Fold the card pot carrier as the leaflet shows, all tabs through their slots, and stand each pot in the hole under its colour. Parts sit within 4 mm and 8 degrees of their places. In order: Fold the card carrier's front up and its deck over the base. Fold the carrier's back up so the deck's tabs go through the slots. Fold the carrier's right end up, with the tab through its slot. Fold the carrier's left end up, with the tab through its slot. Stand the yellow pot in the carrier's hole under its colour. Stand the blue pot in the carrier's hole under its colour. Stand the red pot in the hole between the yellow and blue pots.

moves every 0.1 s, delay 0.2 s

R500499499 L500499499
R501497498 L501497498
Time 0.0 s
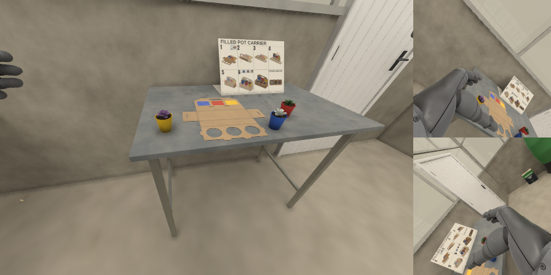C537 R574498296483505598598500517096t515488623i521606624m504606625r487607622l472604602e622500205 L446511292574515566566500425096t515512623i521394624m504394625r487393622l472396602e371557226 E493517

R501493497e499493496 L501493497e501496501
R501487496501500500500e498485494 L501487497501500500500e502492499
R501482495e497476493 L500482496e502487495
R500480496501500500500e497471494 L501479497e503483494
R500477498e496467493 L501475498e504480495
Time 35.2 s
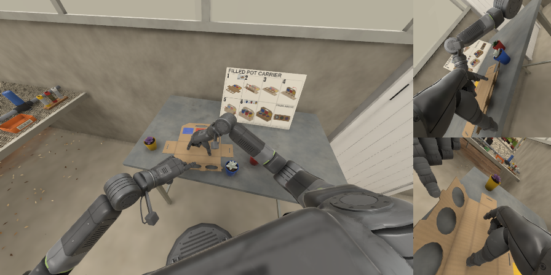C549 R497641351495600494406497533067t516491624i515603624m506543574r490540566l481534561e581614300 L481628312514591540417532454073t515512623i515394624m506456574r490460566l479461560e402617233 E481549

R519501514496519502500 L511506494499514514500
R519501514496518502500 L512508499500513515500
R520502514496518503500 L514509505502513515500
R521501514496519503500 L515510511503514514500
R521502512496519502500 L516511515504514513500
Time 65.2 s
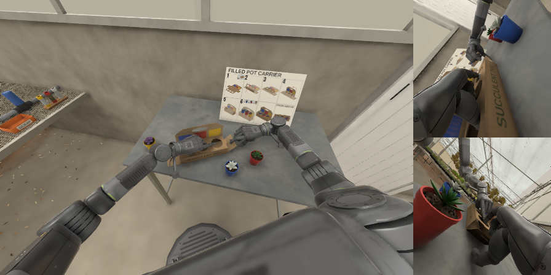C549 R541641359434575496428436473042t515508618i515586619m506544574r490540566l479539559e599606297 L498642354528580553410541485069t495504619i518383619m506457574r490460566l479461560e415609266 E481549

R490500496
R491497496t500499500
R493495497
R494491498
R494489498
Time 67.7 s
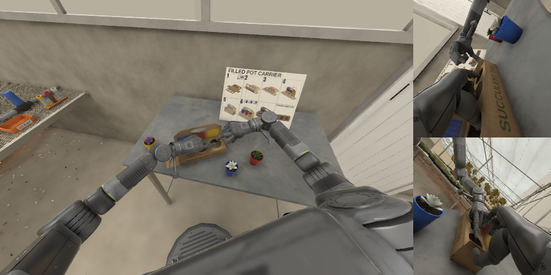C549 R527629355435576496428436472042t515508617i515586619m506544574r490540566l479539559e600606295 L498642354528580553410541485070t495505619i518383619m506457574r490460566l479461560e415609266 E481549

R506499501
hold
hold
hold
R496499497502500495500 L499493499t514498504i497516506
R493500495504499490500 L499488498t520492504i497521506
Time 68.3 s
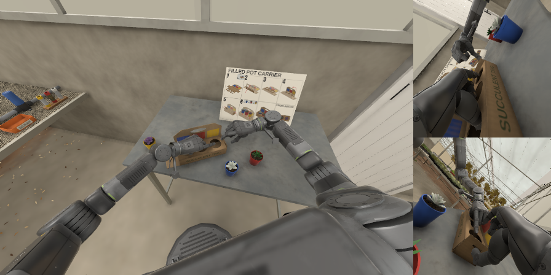C549 R530629356435576496428436472042t515508618i515586619m506544574r490540566l479539559e601606295 L498642354528580553410541485069t495504619i518383619m506457574r490460566l479461560e415609266 E481549

R490500494506499486500 L497485497t517489500i498518504
R488501494507500484500 L494487495500499500500i499509500
R489502494508501483500 L489489492500498501500i499505498
R490504493508502483500 L484490488500497501500t500499498i500506494
R490504493508503483500 L482490486499497500500t500493500i501505501m500500499r500500499l500500499
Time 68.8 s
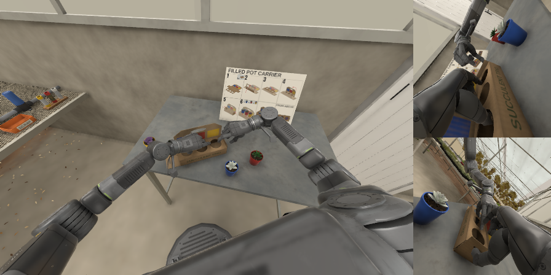C549 R526630354452588503417456467042t515508618i515586619m506544574r490540566l479539559e603602297 L496637353527580553410541484046t515493621i515408626m506457574r490460566l479461560e411607265 E481549

R489504493509503484500 L481488485t500502501i500499499m500499500l500501500
R491506495508503485500 L482480484498500497500t500500499i500502498
R492508495507503488500 L483473482496502494500t501493503i501513496m500500498r500500498l500500499
R495509497504502493500 L479472482496503493500t500502500i500500497m501500500r500500501l501500500
R498509498501500497500 L473477483495504492500t500500498i500498500r500500501
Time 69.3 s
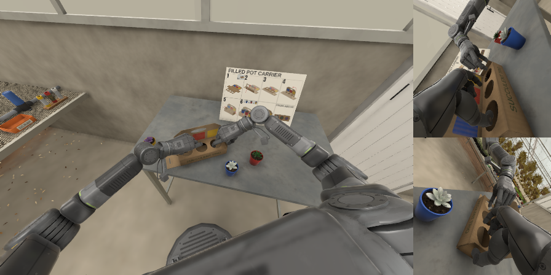C549 R523634352480596518406487468042t515508618i515586619m506544574r490540566l479539559e605599299 L487630346527581552411542481041t515492620i515415622m506456574r490460566l478461560e401605258 E481549

R499508498 L464485483494505490500t500494496i500502500m500500499r500500499l500500499
R499508498 L457493483494505489500t500501499i500499500m500500501r500499500l500499500
L453504486494505488500t500498500i500504499m500500499r500500499l500499499
R500507499i501500501 L455515489494506488500t500495500i500506498m500500497r500500497l501500497
L465522493495505490500t500494500i500506499r500500497l501500497
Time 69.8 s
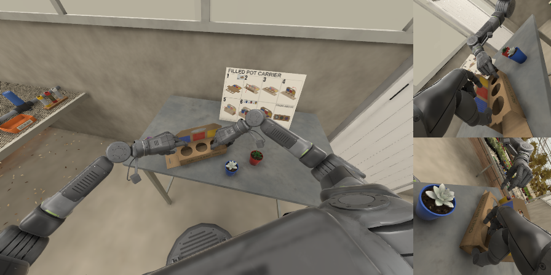C549 R522637352483596520406490468042t515508618i514586618m506544574r490540566l479539559e604600299 L470621337544579542418555483036t516488620i516418621m506456574r490460565l479461559e391603247 E481549

R500507499500500498500 L476525496496504494500t500497500i500502500m500500497r500500497
Ri502500502 L489523499497502497500t497509498i499491499m500500504r500500502l500500502
Rt501500499 L497517501m500500504r500500502l500500502
L501509501r500500502
Ri502501502 Lt500503500r500500502l500500502
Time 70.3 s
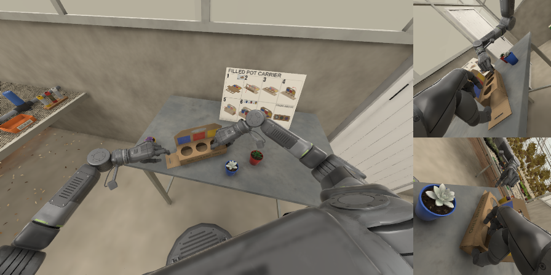C549 R522637352483596521406490468042t515508618i514586618m506544574r490540566l479539559e605600299 L457631334556575533424564484031t515485619i515421620m506456571r490460563l479461557e394608243 E481549

Lt501501500
L499500500t500501500
L500501500t501500500
Ri502501502 L502507500t501500500
L505513500
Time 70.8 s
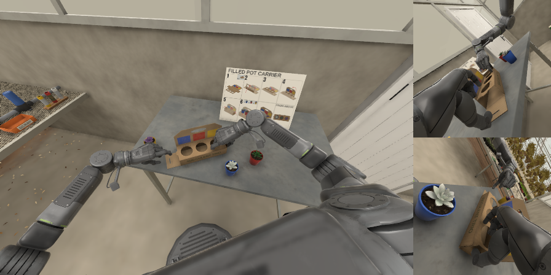C549 R522637352482596521406490468042t515507617i515585618m506544574r490540566l479539559e605600299 L458634334556576533424564484042t513492618i515415619m506456574r490460566l479461560e395609243 E481549

Rt500500501 L505515500t501500500e505504500
L504513501500499500500e504503500
Ri502502502 L504510502e504503501
L506507502
R500508499 L507503503
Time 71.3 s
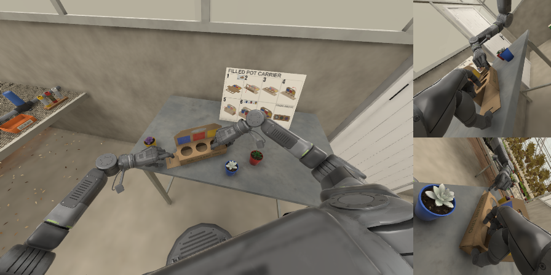C549 R522637352482596521406489468042t515507618i515585619m506544574r490540566l479539559e605600299 L460640334556576533425563483042t515492618i515415619m506456574r490460566l479461560e397611243 E481549

Ri502502501 L508500503
L507498503
L506496503
L506493502
L507490502
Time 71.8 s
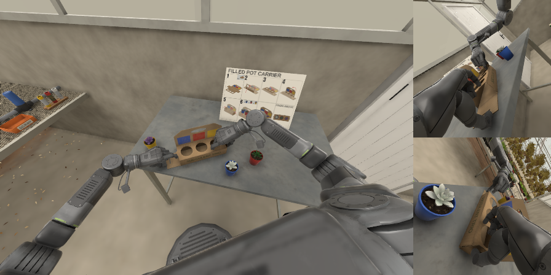C549 R522637352482596521406489468042t515507618i515586619m506544574r490540566l479539559e605600299 L463641335556576534424563483044t515494618i515415619m506456574r490460566l479461560e399612245 E481549

Rt499501499 L508488503t499496499
Ri502503501 L510486503t499494499
L512484504t499493498
Ri502504502 L515482505t499492498
Ri502505502 L519483506t500492498
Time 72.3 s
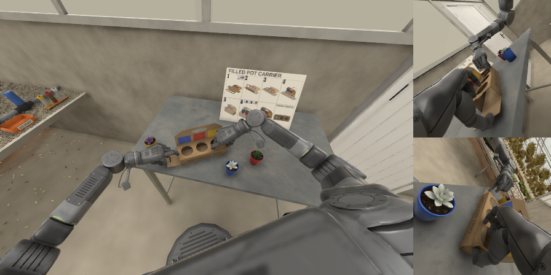C549 R522637353483596521406490468042t515507618i515584618m506544574r490540566l479539559e605600299 L466636336555577534424562482046t515497618i515415619m506456574r490460566l479461560e398610246 E481549

Rt499502500 L521487506
L521493506t501498500e506500511
L518498506t502501501e506500510
Ri502504502 L514498506t501502502
L511499504t501502502
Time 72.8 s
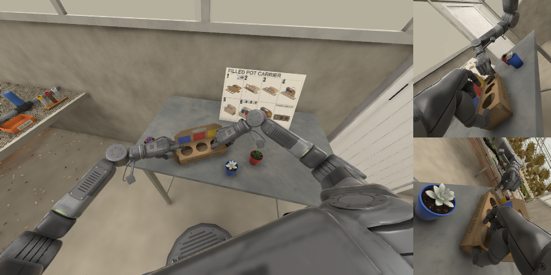C549 R522637352482596521406489468042t515508618i515586619m506544574r490540566l479539559e605600299 L474628338555576533424563483038t514488616i515415619m506456574r490460566l479461560e399608251 E481549

L509499503t501502501
L507500503t501502501
L506500502
L504501501
Ri501506501 L499502500
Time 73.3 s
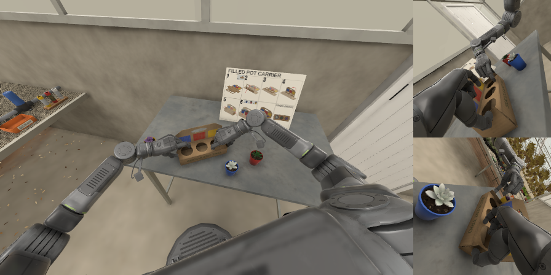C549 R522637353482596521406490468042t515508618i515585619m506544574r490540566l479539559e605600299 L479628340555576534424563483044t515494618i515415619m506456574r490460566l479461560e401608254 E481549

L494502498t500497500
L488502496t500497500
L484501495
L485500495t500500499
Rt500499500 L488500497t500501500
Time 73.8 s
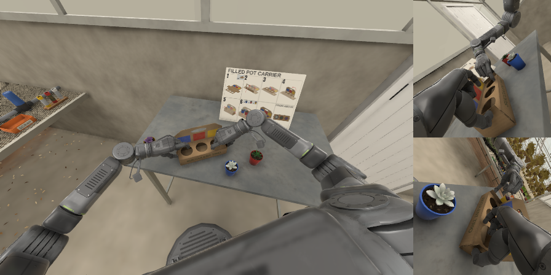C549 R522637352482596521406489468042t515508618i515587619m506544574r490540566l479539559e604600298 L475628339556576534424563483041t515491618i515415619m506456574r490460566l479461560e399609251 E481549

L493500499
L497500500
hold
hold
hold
hold
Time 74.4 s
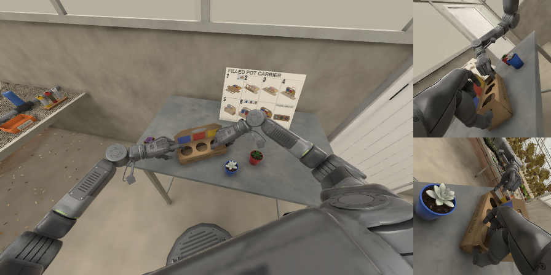C549 R522637352482596521406489468042t515507618i515586619m506544574r490540566l479539559e605600299 L472629338556576534424563483042t515492618i515415619m506456574r490460566l479461560e398609249 E481549

L499500501
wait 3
R499502498 L495493500
R501496498 L492487499500499501500
R505487500 L490482497499495504500
R509477502i500499499 L492482494498491508500
R514472502502504500500i499496499 L493483493498488511500e474472495
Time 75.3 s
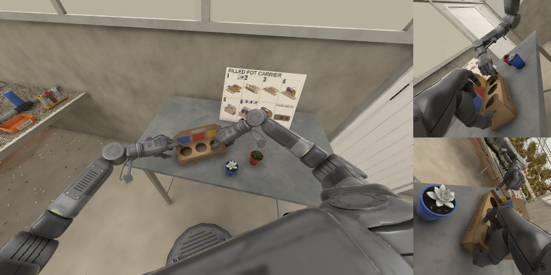C549 R523635352484597520406491468045t515507618i516590620m506544574r490540566l479539559e606598298 L470624337553577535423561480042t515492618i515415619m506456574r490460566l479461560e395606248 E481549

R516472501503509500500i499496499 L494484493499487512500e474468497
R516474500504513500500 L495485493499486511500
R514477499504516500500e523479488 L495486493498486511500
R513478498504517500500 L494486494498486511500
R512478499505517500500 L494486494498486511500
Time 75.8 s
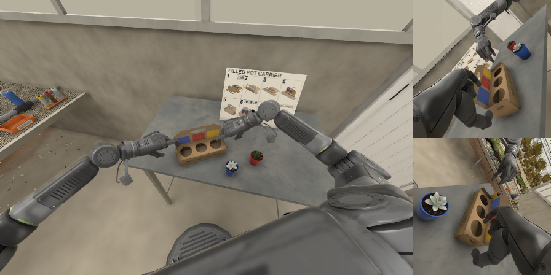C549 R531622353488595528401493485042t515507618i515586619m506544574r490540566l479539559e615590295 L466617335527587541419544460042t515492618i515415619m506456574r490460566l479461560e384592247 E481549

R510479499505516500500 L493487495498486511500
R509480499505515501500 L492487495499486511500
R507484499504512501500 L493489496499488510500
R505489499502508500500 L495492497499491507500
R502494500501504500500
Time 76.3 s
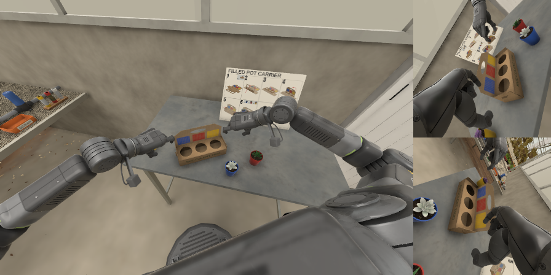C549 R537612353497593538401492511042t515507618i515586619m506544574r490540566l479539559e623580290 L461611332499591542424527441042t515492618i515415619m506456574r490460566l479461560e384591250 E481549

hold
L499500500500500500500
hold
R499498499 L498499500500500501500
R500491499 L495500503500502502500
R500481499 L490502508500505503500
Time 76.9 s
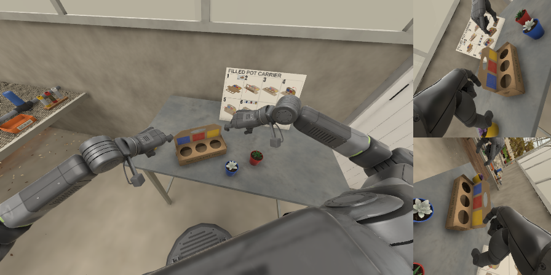C549 R537610353498592538401492515042t515507618i515586619m506544574r490540566l479539559e624579289 L460610332495591542426525437042t515492618i515415619m506456574r490460566l479461560e385591251 E481549

R499468499 L482506515500509505500
R499458499 L476507520500512506500
R499450500 L471508523499514507500
R499446500 L469508525499515508500
R499445500 L468508527500516509500
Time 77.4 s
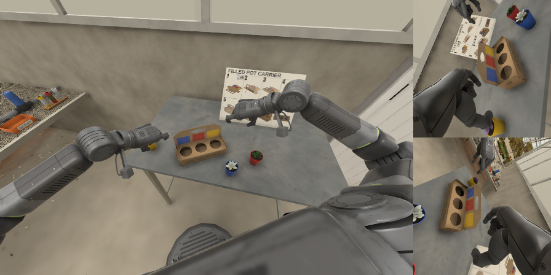C549 R538593353498592539401492515042t515507618i515586619m506544574r490540566l479539559e623575293 L451613341493590542414516451042t515492618i515415619m506456574r490460566l479461560e382584252 E481549

R499445499 L470508527501516508500
R499449499 L472507524500515507500
R499455499 L475505520500513507500
R500467499 L482504514501510506500
R500478499 L488502509501506504500
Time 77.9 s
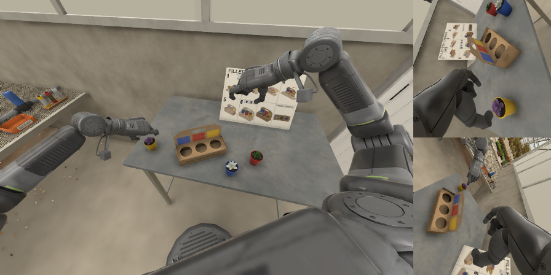C549 R538566353498592538401492515042t515507618i515586619m506544574r490540566l479539559e616570306 L436618354492590544403504475042t515492618i515415619m506456574r490460566l479461560e385580259 E481549

R500489498 L494500504
L498499500500501501500
hold
hold
hold
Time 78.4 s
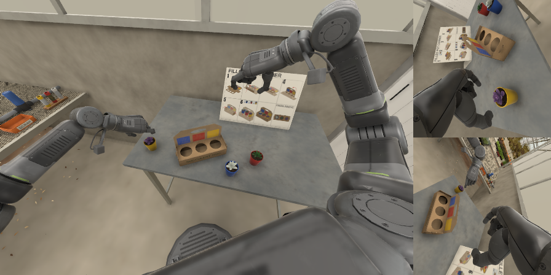C549 R538560353498592538401492515042t515507618i515586619m506544574r490540566l479539559e613568308 L433618357491589545402500481042t515492618i515415619m506456574r490460566l479461560e386579262 E481549

hold
L501499498
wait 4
Lt500502501i500497502
Lt501507504i500490505
Lt500514505i501484505
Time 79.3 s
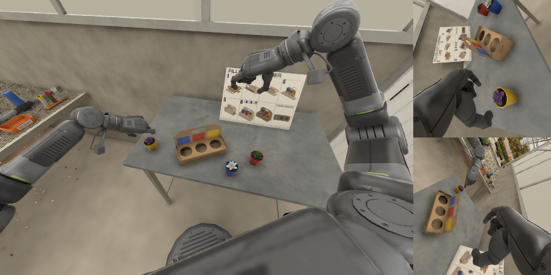C549 R538560353498592538401492515042t515507618i515586619m506544574r490540566l479539559e613568308 L433618356491589545402500481043t515492618i515414619m506456574r490460566l479461560e386580261 E481549

Lt495516503
Lt499510501i501495501
Lt501505500i500496500
Lt503503500
Lt501502500
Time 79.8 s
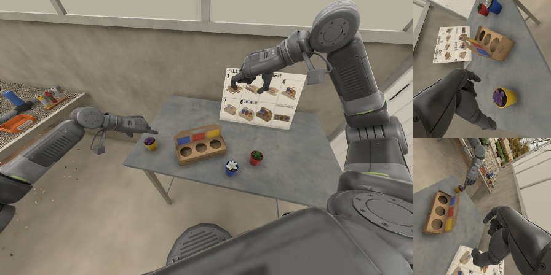C549 R538560353498592538401492515042t515507618i515586619m506544574r490540566l479539559e613568308 L433618356491589545402500481069t514510623i515396624m506456574r490460566l479461560e386580261 E481549

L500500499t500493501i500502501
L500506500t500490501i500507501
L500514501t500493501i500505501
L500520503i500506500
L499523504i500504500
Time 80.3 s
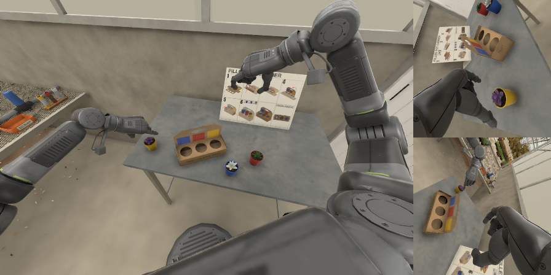C549 R538560353498592538401492515042t515507618i515586619m506544574r490540566l479539559e613568309 L433621357491589544402500481061t515504624i515402625m506456574r490460566l479461560e387581262 E481549

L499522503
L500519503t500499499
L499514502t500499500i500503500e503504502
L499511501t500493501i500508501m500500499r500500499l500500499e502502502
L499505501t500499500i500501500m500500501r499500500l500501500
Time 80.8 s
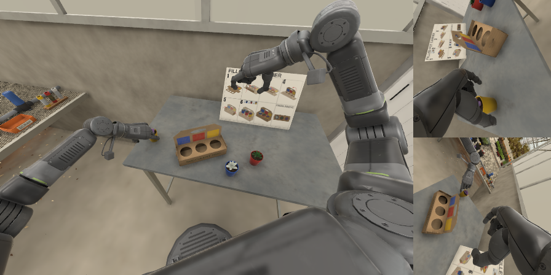C549 R538560353498592538401492515042t515507618i515586619m506544574r490540566l479539559e613568308 L433632359491589544402500481056t515502624i515407625m506456574r490460566l479461560e390585263 E481549

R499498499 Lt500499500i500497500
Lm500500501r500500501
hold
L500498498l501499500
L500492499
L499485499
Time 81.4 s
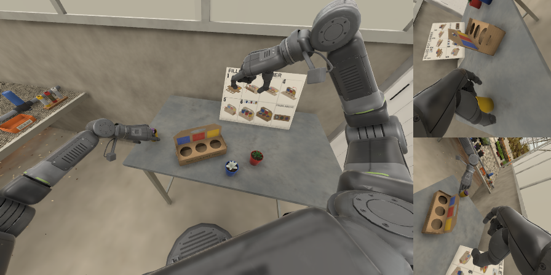C549 R538560353498592538401492515042t515507618i515586619m506544574r490540566l479539559e613568309 L433634360491589545402500481054t516500625i515406626m506456575r490460566l478462560e390586263 E481549

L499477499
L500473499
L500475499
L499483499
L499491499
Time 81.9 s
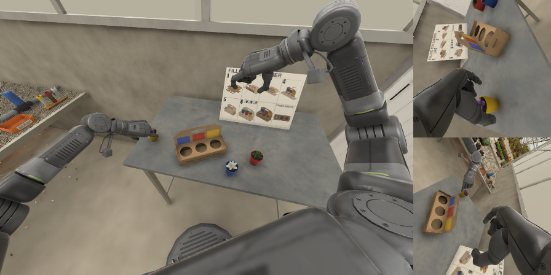C549 R538560353498592538401492515042t515507618i515586619m506544574r490540566l479539559e613568309 L433626360491589545402500481054t515500625i515406626m506456575r490460566l479461560e389582263 E481549

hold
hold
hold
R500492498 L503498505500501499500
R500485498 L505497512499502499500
